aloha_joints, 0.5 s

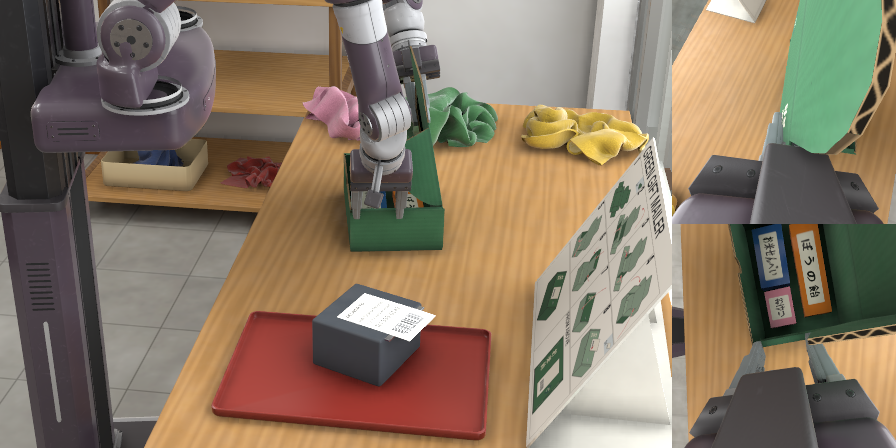R joints 6 37 41 88 59 30 -151, 415 -131 85, 1 44 -90, 100 -3 -1, 59. L joints 5 29 58 57 57 48 -143, 509 86 158, 12 -62 -78, -99 3 -17, 8. Torso joints 790. Base. Camera 262 -1771 896, 5 89 -45, 100 -5 0
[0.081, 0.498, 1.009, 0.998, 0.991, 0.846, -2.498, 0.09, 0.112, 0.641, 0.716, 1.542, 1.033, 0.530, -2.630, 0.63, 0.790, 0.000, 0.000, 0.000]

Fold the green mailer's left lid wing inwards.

[0.092, 0.502, 0.933, 1.031, 0.834, 0.863, -2.319, 0.85, 0.101, 0.659, 0.723, 1.528, 1.043, 0.511, -2.632, 0.64, 0.789, 0.000, 0.000, 0.000]
